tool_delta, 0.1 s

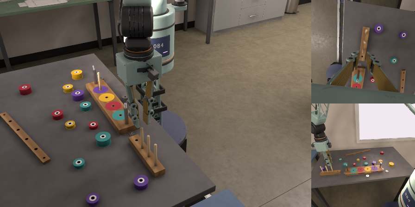R -55 615 829, -1 100 1, -88 0 -48, 26. Base. Camera 1574, -1 56 83, 100 1 0

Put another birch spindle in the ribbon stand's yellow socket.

R499500500500501500500 B500500500
